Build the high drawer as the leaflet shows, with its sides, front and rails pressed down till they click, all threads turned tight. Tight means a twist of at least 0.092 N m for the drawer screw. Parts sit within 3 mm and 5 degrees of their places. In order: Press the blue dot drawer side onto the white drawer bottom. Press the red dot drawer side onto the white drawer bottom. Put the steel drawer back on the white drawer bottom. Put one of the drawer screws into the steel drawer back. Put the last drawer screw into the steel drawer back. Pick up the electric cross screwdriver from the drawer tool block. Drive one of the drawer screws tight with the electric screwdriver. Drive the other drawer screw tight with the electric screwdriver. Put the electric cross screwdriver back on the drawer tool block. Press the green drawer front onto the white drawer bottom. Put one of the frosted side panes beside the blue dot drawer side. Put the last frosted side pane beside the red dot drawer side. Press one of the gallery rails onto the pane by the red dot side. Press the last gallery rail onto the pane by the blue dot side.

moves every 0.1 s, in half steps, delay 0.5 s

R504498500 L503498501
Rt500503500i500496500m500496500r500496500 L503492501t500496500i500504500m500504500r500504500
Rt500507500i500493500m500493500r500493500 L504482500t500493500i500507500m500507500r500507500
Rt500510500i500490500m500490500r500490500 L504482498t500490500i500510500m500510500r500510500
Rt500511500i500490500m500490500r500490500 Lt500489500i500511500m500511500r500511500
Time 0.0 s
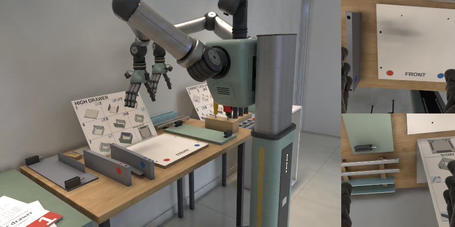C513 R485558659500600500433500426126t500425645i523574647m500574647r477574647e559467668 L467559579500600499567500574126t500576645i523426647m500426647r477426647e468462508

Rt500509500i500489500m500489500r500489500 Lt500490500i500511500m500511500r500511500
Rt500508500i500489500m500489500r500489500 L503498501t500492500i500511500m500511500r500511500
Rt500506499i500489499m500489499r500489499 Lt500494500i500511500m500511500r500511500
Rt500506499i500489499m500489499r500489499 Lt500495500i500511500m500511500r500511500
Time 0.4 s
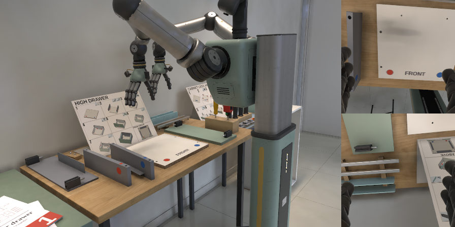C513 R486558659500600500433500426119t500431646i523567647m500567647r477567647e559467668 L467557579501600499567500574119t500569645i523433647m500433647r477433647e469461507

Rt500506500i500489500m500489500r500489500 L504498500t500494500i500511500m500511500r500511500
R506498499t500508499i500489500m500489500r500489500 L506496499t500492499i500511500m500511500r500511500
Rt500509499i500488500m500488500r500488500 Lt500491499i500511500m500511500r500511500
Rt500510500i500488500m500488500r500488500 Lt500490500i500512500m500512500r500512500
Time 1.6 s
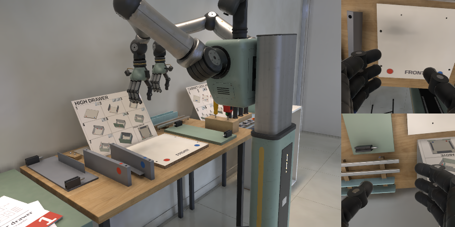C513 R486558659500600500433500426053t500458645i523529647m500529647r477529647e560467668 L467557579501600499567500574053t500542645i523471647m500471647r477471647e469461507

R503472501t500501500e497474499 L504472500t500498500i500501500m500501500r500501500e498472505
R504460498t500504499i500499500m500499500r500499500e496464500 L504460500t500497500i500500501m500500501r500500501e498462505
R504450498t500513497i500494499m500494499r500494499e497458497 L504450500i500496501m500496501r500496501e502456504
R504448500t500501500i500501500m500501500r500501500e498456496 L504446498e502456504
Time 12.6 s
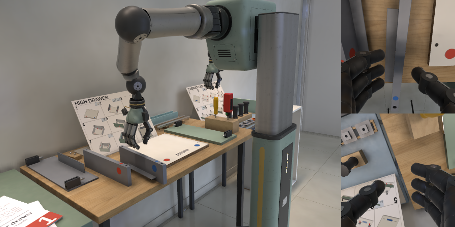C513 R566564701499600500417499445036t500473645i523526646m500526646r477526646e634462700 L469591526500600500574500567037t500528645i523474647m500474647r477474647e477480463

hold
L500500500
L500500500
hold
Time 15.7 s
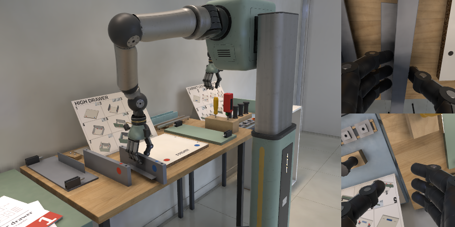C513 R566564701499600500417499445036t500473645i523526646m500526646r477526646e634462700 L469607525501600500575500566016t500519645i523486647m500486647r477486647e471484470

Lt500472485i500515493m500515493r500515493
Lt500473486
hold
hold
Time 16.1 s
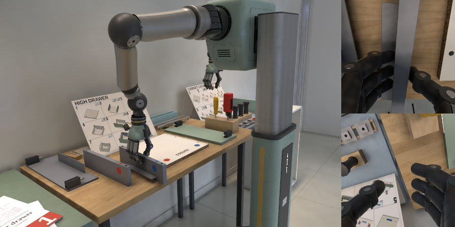C513 R566564701499600500417499445036t500473645i523526646m500526646r477526646e634462700 L469607525500600500575500566013t500518645i523488647m500488647r477488647e471484470

hold
hold
L504498498
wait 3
R504500498500476500500 L505446502
R503500497501456497500 L510402513
R505498498502464499500 L528422551501498502500
R504498498500482500500 L549466590500496500500
R501500502500492500500 L559488616500496500500e410530616
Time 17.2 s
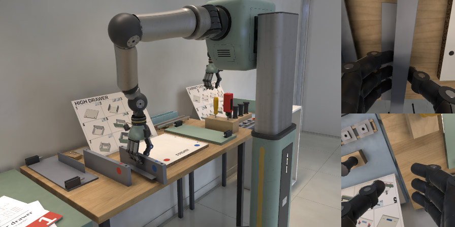C513 R566564701499600500417499445036t500473645i523526646m500526646r477526646e634462700 L469607525500600500575500566012t500517644i523488646m500488646r477488646e471484470

L559496620500496500500e408528641
L560496618500496500500
L564496612500494500500
L563496610
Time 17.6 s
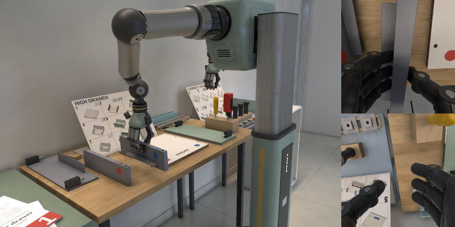C513 R566564700500600500432500427036t500473645i523526646m500526646r477526646e633462701 L474594532500600500574500567012t500517644i523488646m500488646r477488646e468483472

L564496612502496499500
L563496614502494499500e494510672
L561496615500494500500e510494676
L560494613500496500500e524490660
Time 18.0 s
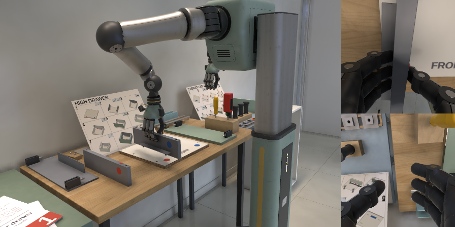C513 R566564701500600500433501425036t500473645i523526646m500526646r477526646e633462701 L486594558500600500572500569012t500517644i523488646m500488646r477488646e451490505

L565494613502496499500e537480650
L562494612502496499500e551484637
L560498607500496500500e554500614
L548516586e551518582
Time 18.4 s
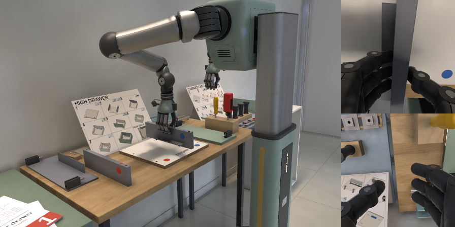C513 R566564701500600501433501426036t500473645i523526646m500526646r477526646e633462700 L500594582500600500569500572012t500517644i523488646m500488646r477488646e450493542

L534532559502498499500
L517526532
L508512512
hold
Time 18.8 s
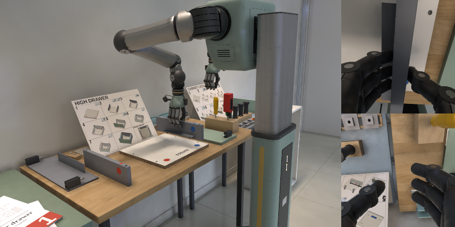C513 R566564701500600500433500426036t500473645i523526646m500526646r477526646e633462700 L513593608500600500567500574012t500517644i523488646m500488646r477488646e460491573

L502498499
hold
hold
hold
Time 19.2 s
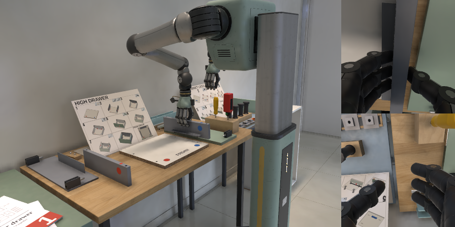C513 R566564701500600500433500426036t500473645i523526646m500526646r477526646e633462701 L520599620501600499566500575012t500517644i523488646m500488646r477488646e466496580

hold
hold
hold
R500498496 L498496496
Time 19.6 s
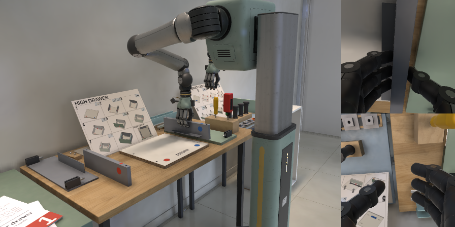C513 R566564701500600500433500426036t500473645i523526646m500526646r477526646e633462700 L520600620501600500566500575012t500517644i523488646m500488646r477488646e466496580

R499498494 L498496495
hold
hold
hold
L501498497
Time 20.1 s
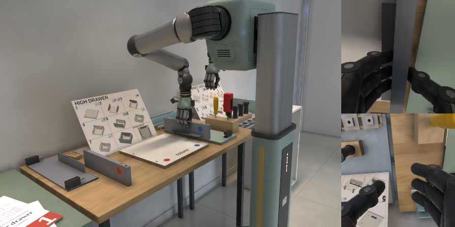C513 R566564701500600500433500426036t500473645i523526646m500526646r477526646e633462701 L520600620501600500566500575012t500517644i523488646m500488646r477488646e466496580

L503502497499500503500
L505506496
L506506495497500503500
L505506496
L505506496499500503500t500474487i500516493
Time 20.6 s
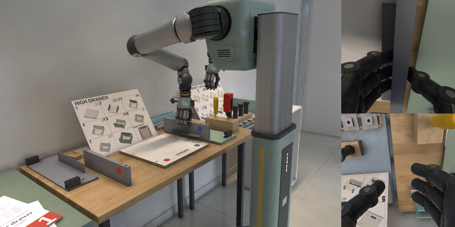C513 R566564700500600500433500426036t500473645i523526646m500526646r477526646e633462701 L519600620501600500566500575012t500517644i523488646m500488646r477488646e466496580

L503508497499500503500
L502508495
L500506496
L498504495
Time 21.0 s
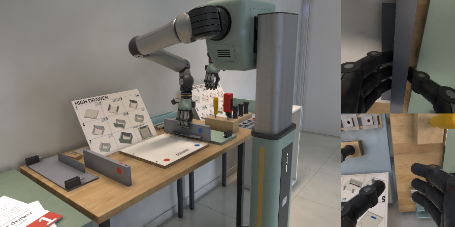C513 R566564701500600500433500426036t500473645i523526646m500526646r477526646e633462701 L520602619498600498566502575012t500517644i523488646m500488646r477488646e468497582

L498502495
L498502495
L498502496
L499504498
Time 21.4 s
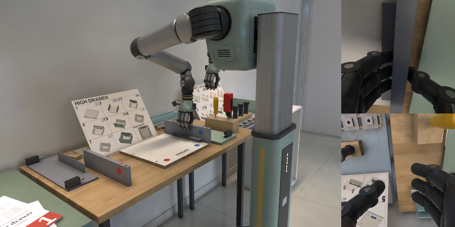C513 R566564701500600500433500426036t500473645i523526646m500526646r477526646e633462701 L521604619497600497566504575012t500517644i523488646m500488646r477488646e469499583

L498506496
L500506496
L500504496
hold
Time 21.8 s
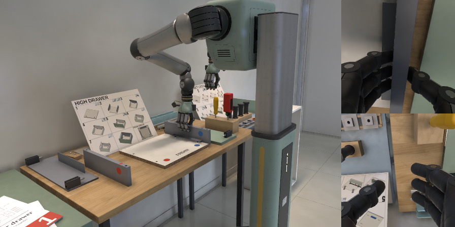C513 R566564700500600500433500426036t500473645i523526646m500526646r477526646e633462701 L520606619498600498566503575012t500517644i523488646m500488646r477488646e469500582

L501496497
hold
hold
hold
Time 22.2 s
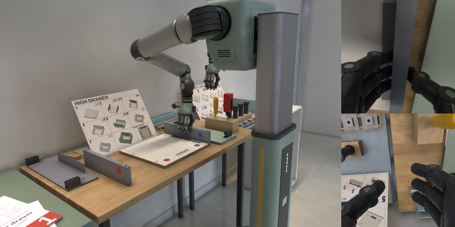C513 R566564700500600500433500426036t500473645i523526646m500526646r477526646e633462701 L520607619497600498566503575012t500517644i523488646m500488646r477488646e469501582

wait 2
L498498496
L498502496
L498506496
L498510496
L498514496
L498518496
L498520495
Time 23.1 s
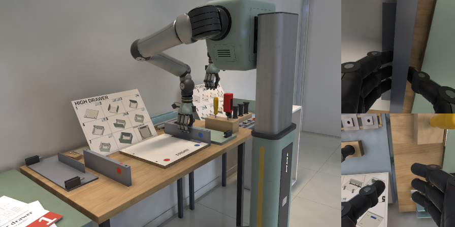C513 R566564700500600500433500426036t500473645i523526646m500526646r477526646e633462701 L520607619498600498566503575012t500517644i523488646m500488646r477488646e469501582

L499496498500500500500t500473486i500515494
L498496496
hold
hold
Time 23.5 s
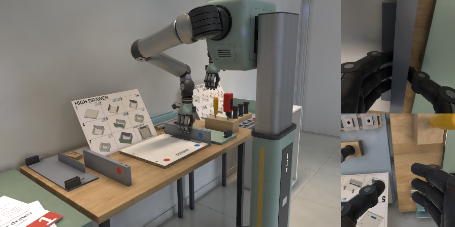C513 R566564700500600500433500426036t500473645i523526646m500526646r477526646e633462701 L520608619497600498566503575011t500517644i523488646m500488646r477488646e470501582

hold
hold
L500502496t500475488i500513495m500513495r500513495
Lt500488496i500506498m500506498r500506498
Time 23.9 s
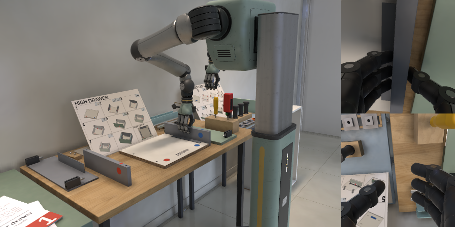C513 R566564701500600500433500426036t500473645i523526646m500526646r477526646e633462701 L520608619498600498566503575012t500517644i523488646m500488646r477488646e469501582

Lt500501500i500500501m500500501r500500501
Li500499500m500499500r500499500
Lt500501500
Li500499499m500499499r500499499
L500500496t500501500i500498500m500498500r500498500
Lt500505500i500493500m500493500r500493500
Lt500510500i500489500m500490500r500490500
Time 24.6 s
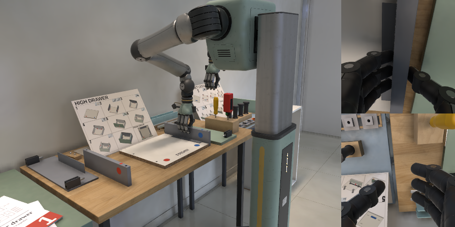C513 R566564700500600500433500426036t500473645i523526646m500526646r477526646e633462701 L520607619497600498566503575015t500519645i523487647m500487647r477487647e469501582

Lt500511500m500491500r500491500
Lt500506500m500494500
Lt500501500
Lt500497500
